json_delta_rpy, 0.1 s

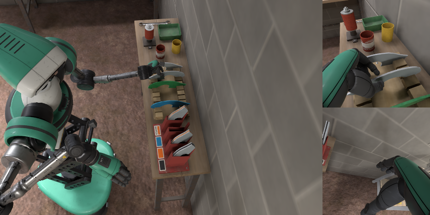R 368 -332 1249, 0 0 -100, 98 -21 0, 96, tips 15 -12 123, 21 106 124, 4 106 125, -13 107 122, -28 104 102. L 523 402 901, 53 11 -84, 18 -98 -1, 6, tips 15 -32 124, 15 -62 125, 6 -44 74, -10 -40 66, -21 -39 59. Base. Camera 524 -739 2384, 0 52 -85, 100 5 4

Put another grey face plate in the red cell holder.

{}
